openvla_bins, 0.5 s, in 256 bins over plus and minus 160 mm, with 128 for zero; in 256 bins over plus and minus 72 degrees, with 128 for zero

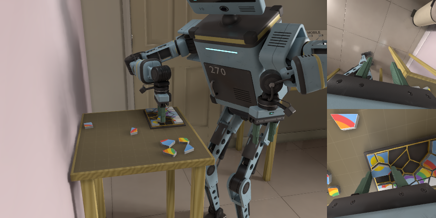R -9 37 1317, 1 94 35, -21 -34 91, 54. L 350 106 982, 0 94 35, -95 11 -28, 52. Base. Camera 542, -1 -94 -35

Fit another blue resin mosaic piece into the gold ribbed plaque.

128 137 131 128 128 128 114 128 128 128 128 128 128 121 128 128 128
